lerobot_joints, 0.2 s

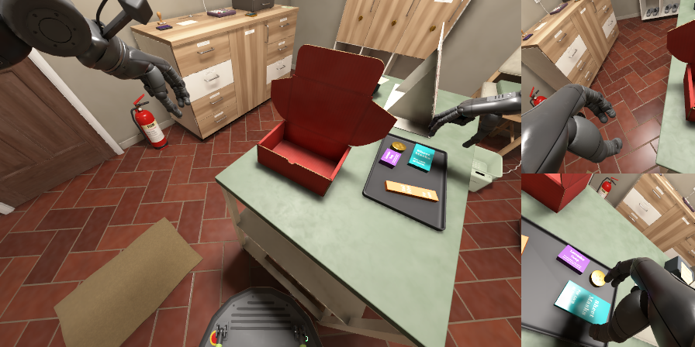R joints 106 57 -83 30 117 -89 -74, 569 -557 108, 0 0 -100, 65 76 0, 68, tips 15 5 125, 24 88 126, 7 89 125, -10 40 66, -21 39 59. L joints 136 54 -106 105 91 -64 59, 547 191 220, 1 -26 -97, -100 -1 -1, 31, tips 15 -23 125, 24 -70 125, 6 -70 126, -10 -41 66, -21 -39 59. Torso joints 170. Base. Head 0 41. Camera 166 -4 443, 62 1 -78, 1 -100 0
{"right_j1.pos": 106.5, "right_j2.pos": 56.9, "right_j3.pos": -82.8, "right_j4.pos": 29.8, "right_j5.pos": 116.7, "right_j6.pos": -89.4, "right_j7.pos": -74.3, "right_grip.pos": 71, "right_thumb_x.pos": 14.9, "right_thumb_y.pos": 5.0, "right_thumb_z.pos": 124.7, "right_index_x.pos": 23.8, "right_index_y.pos": 88.4, "right_index_z.pos": 125.5, "right_middle_x.pos": 6.8, "right_middle_y.pos": 88.6, "right_middle_z.pos": 125.2, "right_ring_x.pos": -9.8, "right_ring_y.pos": 40.5, "right_ring_z.pos": 66.1, "right_little_x.pos": -21.4, "right_little_y.pos": 39.0, "right_little_z.pos": 59.3, "left_j1.pos": 136.0, "left_j2.pos": 53.9, "left_j3.pos": -105.9, "left_j4.pos": 105.4, "left_j5.pos": 91.3, "left_j6.pos": -63.6, "left_j7.pos": 59.4, "left_grip.pos": 33, "left_thumb_x.pos": 15.2, "left_thumb_y.pos": -23.2, "left_thumb_z.pos": 124.8, "left_index_x.pos": 24.1, "left_index_y.pos": -69.6, "left_index_z.pos": 125.3, "left_middle_x.pos": 5.9, "left_middle_y.pos": -69.5, "left_middle_z.pos": 125.6, "left_ring_x.pos": -9.5, "left_ring_y.pos": -40.6, "left_ring_z.pos": 66.1, "left_little_x.pos": -21.2, "left_little_y.pos": -39.4, "left_little_z.pos": 59.3, "t1.pos": 169.6, "forward.pos": 0.0, "left.pos": 0.0, "turn_left.pos": 0.0, "pan.pos": 0.3, "tilt.pos": 41.0}

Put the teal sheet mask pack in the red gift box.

{"right_j1.pos": 106.6, "right_j2.pos": 57.1, "right_j3.pos": -82.8, "right_j4.pos": 30.5, "right_j5.pos": 116.6, "right_j6.pos": -89.2, "right_j7.pos": -73.8, "right_grip.pos": 71, "right_thumb_x.pos": 15.0, "right_thumb_y.pos": 4.8, "right_thumb_z.pos": 124.7, "right_index_x.pos": 23.8, "right_index_y.pos": 88.5, "right_index_z.pos": 125.5, "right_middle_x.pos": 6.8, "right_middle_y.pos": 88.6, "right_middle_z.pos": 125.2, "right_ring_x.pos": -9.9, "right_ring_y.pos": 40.6, "right_ring_z.pos": 66.3, "right_little_x.pos": -20.8, "right_little_y.pos": 39.3, "right_little_z.pos": 59.3, "left_j1.pos": 136.0, "left_j2.pos": 54.2, "left_j3.pos": -105.9, "left_j4.pos": 105.3, "left_j5.pos": 91.4, "left_j6.pos": -63.6, "left_j7.pos": 59.1, "left_grip.pos": 33, "left_thumb_x.pos": 15.4, "left_thumb_y.pos": -23.5, "left_thumb_z.pos": 124.8, "left_index_x.pos": 24.2, "left_index_y.pos": -69.8, "left_index_z.pos": 125.3, "left_middle_x.pos": 5.9, "left_middle_y.pos": -69.7, "left_middle_z.pos": 125.7, "left_ring_x.pos": -9.5, "left_ring_y.pos": -40.6, "left_ring_z.pos": 66.3, "left_little_x.pos": -21.1, "left_little_y.pos": -39.4, "left_little_z.pos": 59.7, "t1.pos": 169.6, "forward.pos": -2.8, "left.pos": -4.3, "turn_left.pos": 0.7, "pan.pos": 0.2, "tilt.pos": 41.1}
